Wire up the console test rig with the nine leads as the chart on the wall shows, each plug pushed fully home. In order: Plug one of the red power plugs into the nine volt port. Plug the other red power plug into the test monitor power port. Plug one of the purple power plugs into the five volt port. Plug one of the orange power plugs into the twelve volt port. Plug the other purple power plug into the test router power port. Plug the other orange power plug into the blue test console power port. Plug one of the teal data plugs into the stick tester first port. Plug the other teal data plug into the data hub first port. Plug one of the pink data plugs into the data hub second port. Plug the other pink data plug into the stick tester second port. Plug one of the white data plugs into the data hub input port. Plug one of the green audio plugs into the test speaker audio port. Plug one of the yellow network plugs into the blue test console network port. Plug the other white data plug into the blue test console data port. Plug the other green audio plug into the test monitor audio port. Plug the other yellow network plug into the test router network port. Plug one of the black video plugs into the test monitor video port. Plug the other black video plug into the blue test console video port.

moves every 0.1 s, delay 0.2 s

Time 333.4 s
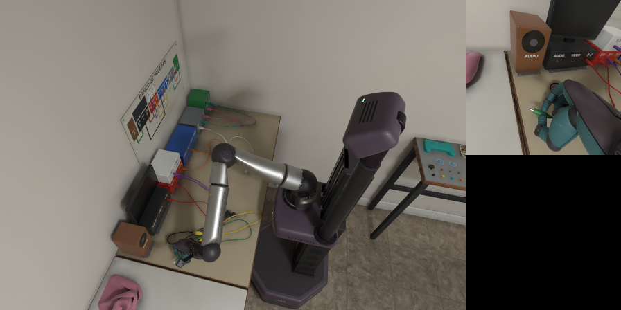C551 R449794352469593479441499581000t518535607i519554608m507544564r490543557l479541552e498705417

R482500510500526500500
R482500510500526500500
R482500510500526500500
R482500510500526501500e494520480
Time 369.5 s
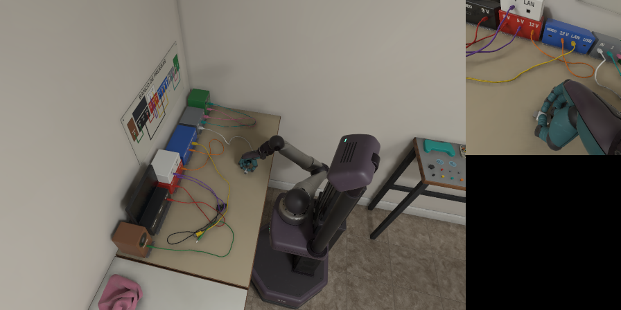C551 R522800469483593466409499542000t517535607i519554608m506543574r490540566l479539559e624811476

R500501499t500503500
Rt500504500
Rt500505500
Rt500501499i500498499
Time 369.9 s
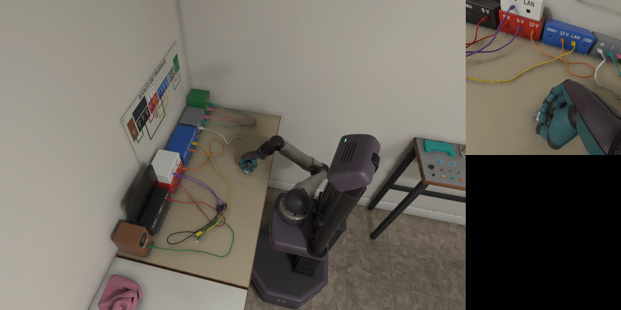C551 R522800469483593466409499542000t517538607i520552608m506543574r490540566l479539559e624811476

Rt500502498i500497498m500500498r500501498l500501498
Rm500500497r500500497l501501498
Rm500500497r500500497l501500497
R499500499t501502499m500500497r500500497l500500498
R497500494m500500497l500501498
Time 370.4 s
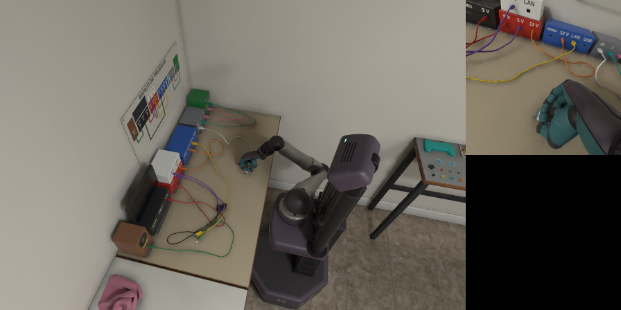C551 R522800469483593466409499542000t517540606i519551608m506543572r490540564l479540557e625811476

R495500489r500501498
R493500485
R493500484
R494500488t500499499i500502499m500500501r500500501l500499501
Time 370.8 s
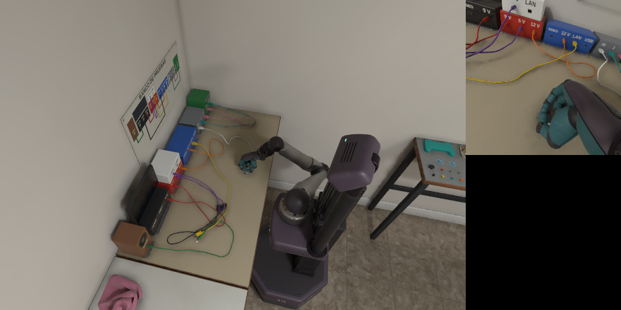C551 R522800467483593466409499542000t518540606i519551608m506544569r490541561l479540555e624811476

Rt500492500i499510500m500500502r500500502l500500502
R499499497t500488501i498514500m500500505r500498503l500500502
Rt500489502i498512501m500500505r500499503l500500502
Rt500494500m500500502r500500502l500500502
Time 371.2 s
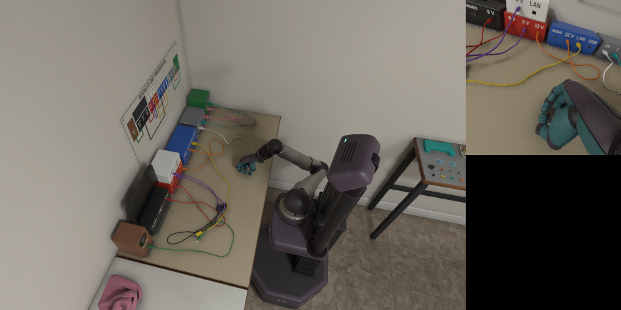C551 R520800464483593466409499542000t517535606i519557607m506543570r490541562l478540556e623810478

R500500499i500502500m500500501
Rr500501501l500500501
Rr500500501
Rl501499501
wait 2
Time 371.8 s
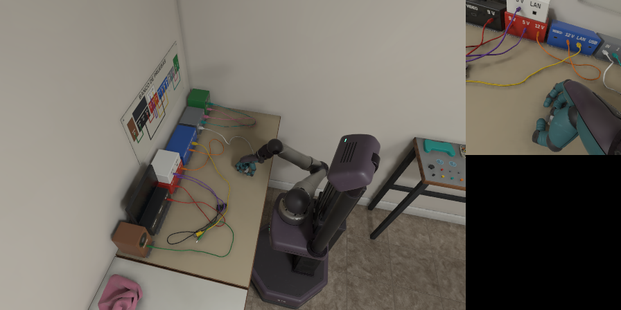C551 R520800464483593466409499542013t518527606i518566608m506543574r490540566l479539560e623809478

R500488500t500499500i500501500e497491506
R500475500e495480512
R499459500e490467520
R499450499e488458522
R499444499e489451521
R500441499e489449518
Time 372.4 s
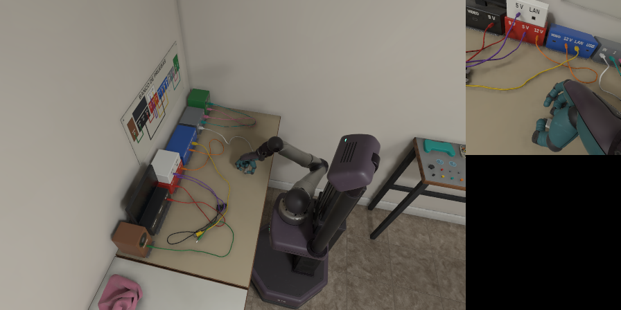C551 R520794464483593467409499543014t518526606i518567608m506543574r490540566l479539560e622805481

R500440499e488448515
R500441499e489450512
R500445498e489454510
R500453498
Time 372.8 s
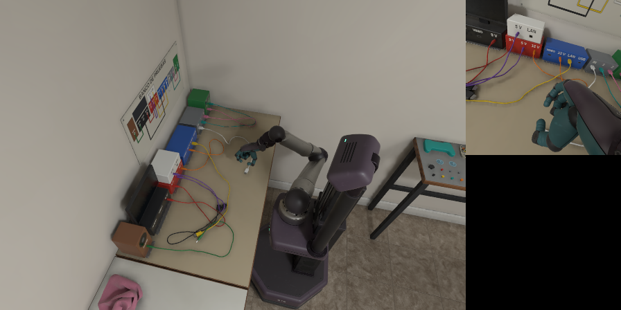C551 R520776464483593467410499543014t518526606i518567608m506543574r490540566l479539560e618789487

R500468498
hold
hold
hold
